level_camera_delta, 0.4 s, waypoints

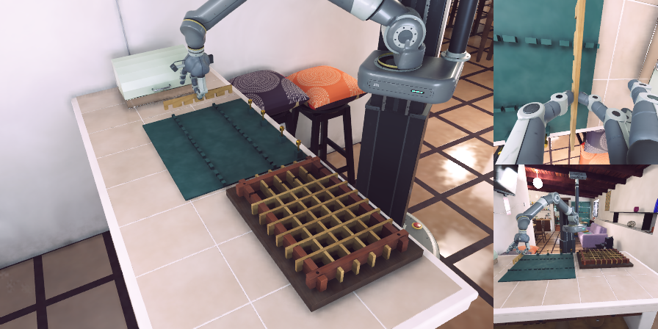R -232 668 1448, -10 98 18, -44 -21 87, 2, tips 0 -14 175, 30 100 174, 0 11 177, -30 101 174. Base. Camera 794, -4 58 81, 100 6 0

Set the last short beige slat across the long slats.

R555500410499500499498t500517492i500496502m500475486r500507496 B500500500
